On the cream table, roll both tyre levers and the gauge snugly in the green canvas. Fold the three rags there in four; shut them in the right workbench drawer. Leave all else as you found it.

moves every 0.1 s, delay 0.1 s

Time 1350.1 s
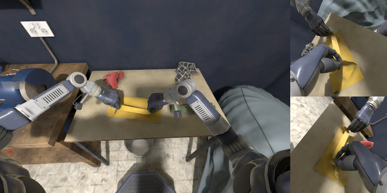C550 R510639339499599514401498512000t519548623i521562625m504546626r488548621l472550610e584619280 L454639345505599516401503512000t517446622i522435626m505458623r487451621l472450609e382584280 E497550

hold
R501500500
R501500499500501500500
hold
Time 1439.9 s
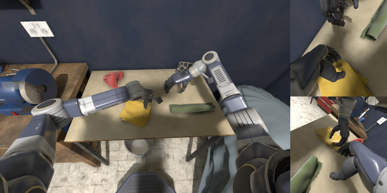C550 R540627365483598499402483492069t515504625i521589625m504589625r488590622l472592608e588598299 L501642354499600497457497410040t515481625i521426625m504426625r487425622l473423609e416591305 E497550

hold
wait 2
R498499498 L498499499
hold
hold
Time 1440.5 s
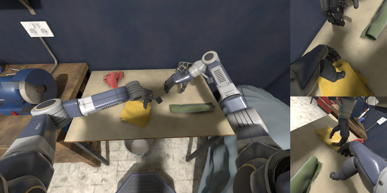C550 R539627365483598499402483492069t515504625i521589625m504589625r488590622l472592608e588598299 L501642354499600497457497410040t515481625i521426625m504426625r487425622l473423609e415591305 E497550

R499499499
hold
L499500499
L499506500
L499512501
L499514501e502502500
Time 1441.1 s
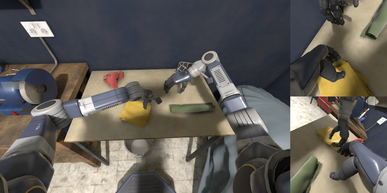C550 R539627365483598499402483492069t515504625i521589625m504589625r488590622l472592608e588598299 L501645355499600497457497410040t515481625i521426625m504426625r487425622l473423609e416593304 E497550

L499513501500500501500e502502500
L499507501
hold
L499499499
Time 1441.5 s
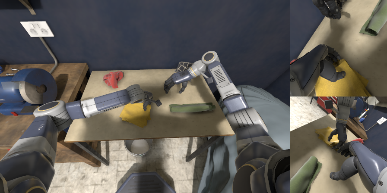C550 R539627365483598499402483492069t515504625i521589625m504589625r488590622l472592608e587598299 L500649355498600497458496410040t515481625i521426625m504426625r487425622l473423609e416593304 E497550

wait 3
Lt500493500i500504500m500504500r500505500l500506500
hold
Li500504500m500504500r500505500l500506500
Lt500495500i500504500m500504500r500506500l500505500
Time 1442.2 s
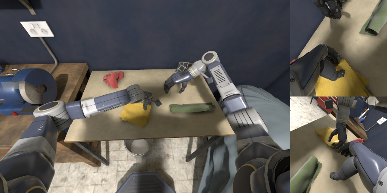C550 R539627365483598499402483492069t515504625i521589625m504589625r488590622l472592608e588598299 L500649355498600497458496410030t515475625i521430625m504429625r487430622l472429609e416593304 E497550

Lt500495500i500504500m500504500l500505500
Li500504500m500504500r500506500l500505500
Lt500495500i500504500m500504500r500506500l500505500
Lt500496500i500504500m500504500r500506500l500505500
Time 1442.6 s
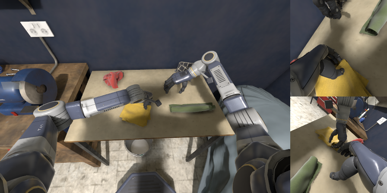C550 R539627365483598499402483492069t515504625i521589625m504589625r488590622l472592608e588598299 L500649355498600497458496410021t515470625i521434625m504434625r487437622l472435609e416593304 E497550

Lt500495500i500505500m500504500r500506500l500505500
Lt500495500i500505500m500504500r500506500l500505500
Lt500495500i500505500m500504500r500506500l500505500
Lt500495500i500505500m500504500r500506500l500505500
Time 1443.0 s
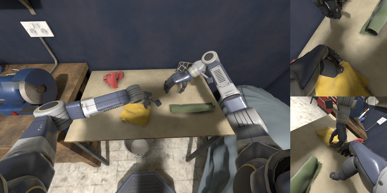C550 R539627365483598499402483492069t515504625i521589625m504589625r488590622l472592608e588598299 L500649355498600497458496410009t515464625i521440625m504439625r487446622l472442609e416593304 E497550

Lt500494499i500505500m500505500r500506500l500505500
Lt500494499i500505500m500505500r500506500l500505500
Lt500493500i500506500m500505500r500505499l501505500
Li500507500m500505500l501505500
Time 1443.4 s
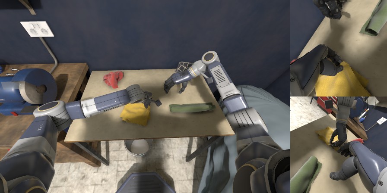C550 R539627365483598499402483492069t515504625i521589625m504589625r488590622l472592608e588598299 L500649355498600497458496410003t515461625i521444626m504443626r487452622l472448609e416593304 E497550

Lt500492499i500508499m500506500
Lt500497498i500504498m500507499
Lm500508499
Lt501491497i499506498m500503498
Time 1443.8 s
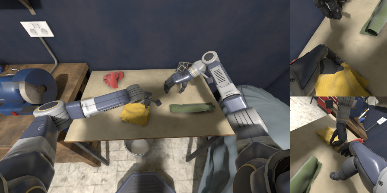C550 R539627365483598499402483492069t515504625i521589625m504589625r488590622l472592608e587598299 L500649355498600497458496410002t515465626i521448626m504448627r487453621l473451609e416593304 E497550

Lt501484496i499507498m500503498
Lt502478494i499509497m500503497
Lt502476492i499511496m501505497
hold
hold
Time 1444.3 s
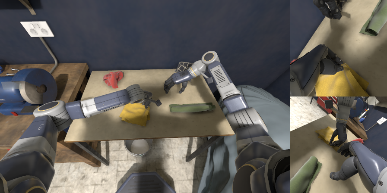C550 R539627365483598499402483492069t515504625i521589625m504589625r488590622l472592608e588598299 L500649355498600497458496410000t515462626i522448626m504447626r487453621l473451609e416593304 E497550

hold
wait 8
L499495500500499499500
L499489501500498499500
L499485501501497499500
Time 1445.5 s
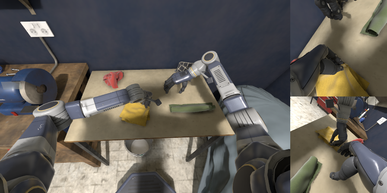C550 R539627365483598499402483492069t515504625i521589625m504589625r488590622l472592608e588598299 L500647356499600497459496409000t515462626i522448626m505447626r487453621l473451609e416593304 E497550

L499485501501497499500
L499489506500494500500
L499493510500490500500
L500495512500489500500
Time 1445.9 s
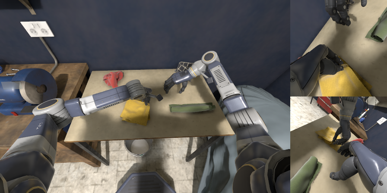C550 R539627365483598499402483492069t515504625i521589625m504589625r488590622l472592608e588598299 L500642359499600497468497405000t515462626i522448626m505447626r487453621l473451609e418591306 E497550

L500496512500489500500e511494507
L499500511500489500500
L499504511500490500500
L499506512501491500500
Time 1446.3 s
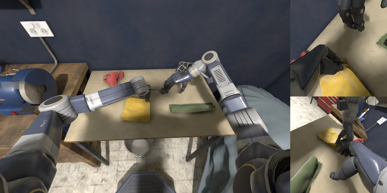C550 R539627365483598499402483492069t515504625i521589625m504589625r488590622l472592608e588598299 L500642365500600497485497401000t514462626i522448626m505447626r487453621l473451609e422590308 E497550

L498506511501492500500
L499503506500495500500
hold
hold
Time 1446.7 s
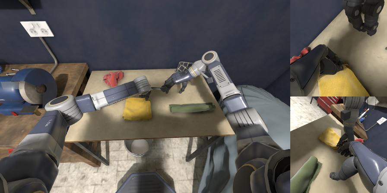C550 R539627365483598499402483492069t515504625i521589625m504589625r488590622l472592608e587598299 L500644367500600497491497400000t514462626i522448626m505447626r487453621l473451609e425591309 E497550

hold
L499500499
L499501501499499500500
L499503503496499501500
L499504504494499501500
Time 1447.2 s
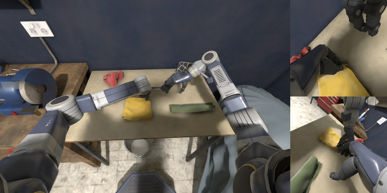C550 R539627365483598499402483492069t515504625i521589625m504589625r488590622l472592608e588598299 L500644368499600494492494400000t514462626i522448626m505447626r487453621l473451609e427590309 E497550

L499504504493498501500
L499503502495498500500
hold
hold
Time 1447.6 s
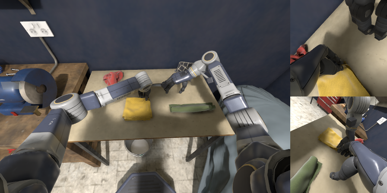C550 R539627365483598499402483492069t515504625i521589625m504589625r488590622l472592608e587598299 L500646369499599487494487401000t514462626i522448626m505447626r487453621l473451609e429590310 E497550

L499499499500500500500
hold
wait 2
L499499500499500500500t502482494i499509497m500503498r500497501l499498501
L499499501497500500500t501496497i499497499m499494499r499489501l498492501
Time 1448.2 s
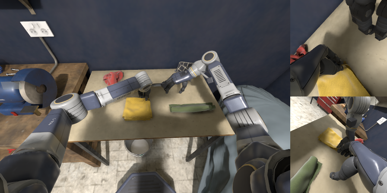C550 R539627365483598499402483492069t515504625i521589625m504589625r488590622l472592608e587598299 L500646369499599486494486401000t514462626i522448626m504447626r487453621l473451609e430590310 E497550

L499499502497500500500t501509498i499487499m500488499r500483501l499480501
L500499502498500500500t501514499i499486499m500488499r500483500l500477500
L500498502498500500500t501516499i500485499m500488500r501489499l501485499
L499497502498500500500t500508500i500492500r500493499
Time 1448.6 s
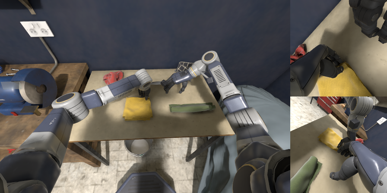C550 R539627365483598499402483492069t515504625i521589625m504589625r488590622l472592608e587598299 L500646370499598482494482402021t515471624i521436625m504436625r487435622l471430610e431589311 E497550

L498497502498500500500i500497500r500496500l501500499
L499496501498500500500m500499500
L498491500499501500500
L497486499501501500500
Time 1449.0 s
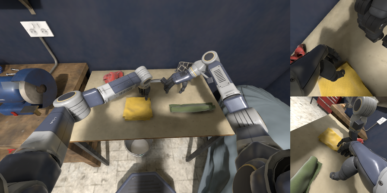C550 R539627365483598499402483492069t515504625i521589625m504589625r488590622l472592608e588598299 L499644371499598479494479402031t515476624i521431625m504430625r487430622l473428609e432587311 E497550

L496483499502501500500e494491502
L496483500502502500500
L496483500
L497484499501501499500
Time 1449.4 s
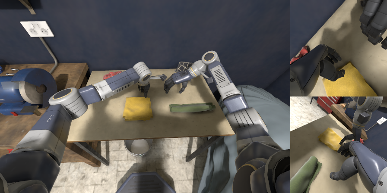C550 R539627365483598499402483492069t515504625i521589625m504589625r488590622l472592608e588598299 L498637372498598482492481402031t515476624i521431625m504430625r487430622l473428609e430584312 E497550

L498490499
L498497499
hold
hold
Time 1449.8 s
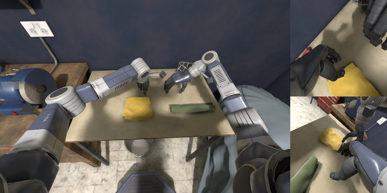C550 R539627365483598499402483492069t515504625i521589625m504589625r488590622l472592608e588598299 L498634372499598482491482402031t515476624i521431625m504430625r487430622l473428609e429583312 E497550

L496499496501507500500t500504500i500495500m500495500r500495500l500495500
L493499494502513499500t500513500i500487500m500487500r500488500l500486500
L491499493502515499500t500521500i500479500m500482500r500483500l500482500
L491499493502516499500t500525500i500478500m500478501r500478500l500480497
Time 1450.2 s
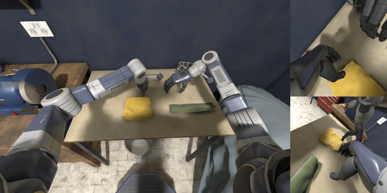C550 R539627365483598499402483492069t515504625i521589625m504589625r488590622l472592608e588598299 L495634370497599485476484404054t515487625i521418626m504419625r487419622l472415610e423585310 E497550

L492499493503516499500i500484500m500482500r500482499e482502493
L492500493503515498500i500491500r500488499l500492496
L491500493502515498500t500503500i500496500
L491500493502515499500
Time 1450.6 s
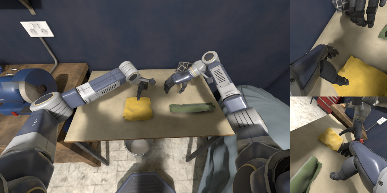C550 R539627365483598499402483492069t515504625i521589625m504589625r488590622l472592608e588598299 L492634368496599489454489412090t515505624i521401626m504401625r487401621l473404606e416587307 E497550

L492499493502515499500
L492499493502515499500
L492499493502515499500
L491499493502515499500
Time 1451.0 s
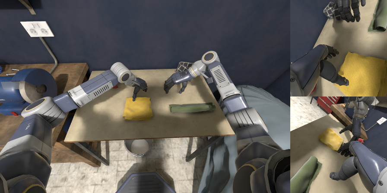C550 R539627365483598499402483492069t515504625i521589625m504589625r488590622l472592608e588598299 L488634365495600494435492425090t515506625i521401626m504401625r487401621l473404606e410589303 E497550

L492499493502515499500e490501494
L492500493502515498500e491501494
L492505492502514498500
L492510490501512498500
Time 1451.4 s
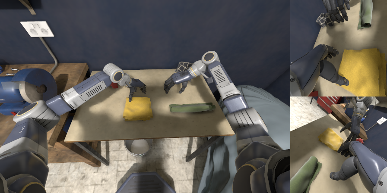C550 R539627365483598499402483492069t515504625i521589625m504589625r488590622l472592608e588598299 L485635363496600498419496441090t515506625i521401626m504401625r487401621l473404606e406591300 E497550

L492512489501511498500
L492512489501511498500
L492512488501512498500
L493512489501511498500
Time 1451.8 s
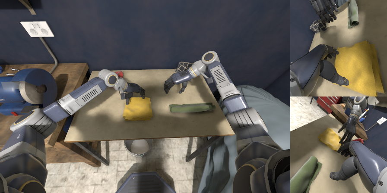C550 R539627365483598499402483492069t515504625i521589625m504589625r488590622l472592608e588598299 L481641358500600500409500458090t515506625i521401626m504401625r487401621l473404606e403596295 E497550

L495511493501506499500
L498511497500502500500
L500511499
L500510499
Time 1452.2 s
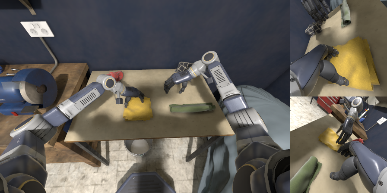C550 R539627365483598499402483492069t515504625i521589625m504589625r488590622l472592608e588598299 L481647357500600500408500462090t515506625i521401626m504401625r487401621l473404606e403599293 E497550

L500506499
hold
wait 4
L500501499
hold
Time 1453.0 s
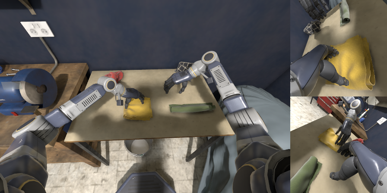C550 R539627365483598499402483492069t515504625i521589625m504589625r488590622l472592608e588598299 L481648357500600500408500462090t515506624i521401626m504401625r487401621l473404606e403600292 E497550

hold
L499500499
L499501499
hold
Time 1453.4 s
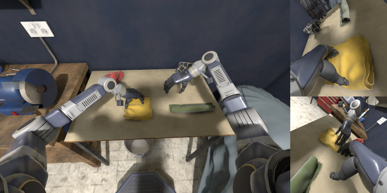C550 R539627365483598499402483492069t515504625i521589625m504589625r488590622l472592608e588598299 L481648357500600500408500462090t515506624i521401626m504401625r487401621l473404606e403600292 E497550

L500500499
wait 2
L498500499500499500500
L490500497500493500500
L482500496500487500500
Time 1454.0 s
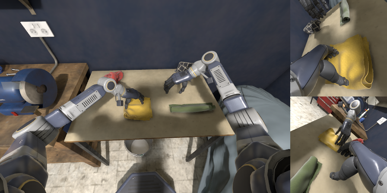C550 R539627365483598499402483492069t515504625i521589625m504589625r488590622l472592608e587598299 L478649356500600500411500455090t515506625i521401626m504401625r487401621l473404606e402601291 E497550

L478501495500485500500
L477501494500486500500
L477500494500486500500
L478501494500485500500
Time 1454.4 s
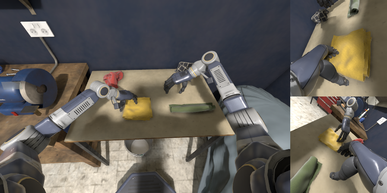C550 R539627365483598499402483492069t515504625i521589625m504589625r488590622l472592608e588598299 L468649355500600500423500436090t515506625i521401626m504401625r487401621l473404606e396604282 E497550

L478501494500485500500
L478501493500486500500
L477501493500486500500
L478502492499485501500
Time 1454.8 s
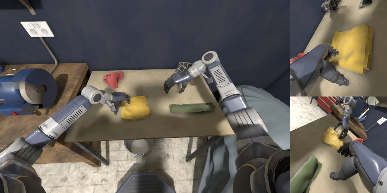C550 R539627365483598499402483492069t515504625i521589625m504589625r488590622l472592608e588598299 L459650352501600501437501423091t515506625i521401626m504400625r487401621l473404606e392608273 E497550

L478502492499485501500
L478502491500485500500
L477502490499485500500m500502501
L479502490499487501500
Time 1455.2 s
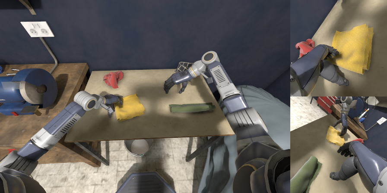C550 R539627365483598499402483492069t515504625i521589625m504589625r488590622l472592608e588598299 L450650349501600501456501410091t515506625i521400625m504399625r487401621l473404606e391612264 E497550

L487502493499493501500m499503501
hold
Lm499504501
hold
L499501500498500501500m499504501
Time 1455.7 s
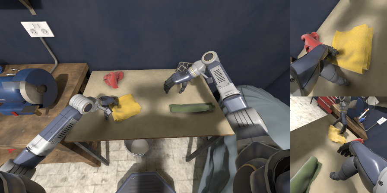C550 R539627365483598499402483492069t515504625i521589625m504589625r488590622l472592608e587598299 L447650348500600501462501408091t515506625i521401626m504399625r487401621l473404606e391613261 E497550

L500500501494500503500m499504501
L501499502490500504500m499504500
L501500502488500505500m499504500
L499501500489499505500
